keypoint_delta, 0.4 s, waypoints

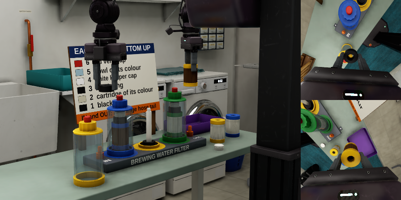R 158 166 1786, 1 100 -1, -27 1 96, 54. L -127 170 1290, 0 100 0, 94 0 -34, 42. Base. Camera 1218, 0 16 99, 100 0 0

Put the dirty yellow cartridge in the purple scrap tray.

R558582597497501510502500492 L500500500492500504510500498 B500500500
